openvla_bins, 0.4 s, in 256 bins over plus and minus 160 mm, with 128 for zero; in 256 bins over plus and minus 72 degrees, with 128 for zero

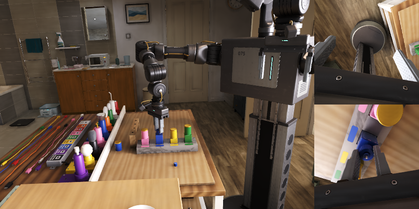R 9 124 1134, 5 95 30, -62 -21 76, 26. L 384 -87 698, 5 95 30, -80 -14 58, 110. Base. Camera 580, -5 -95 -30

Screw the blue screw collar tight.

128 128 128 125 69 109 95 128 128 128 128 128 128 255 128 128 128
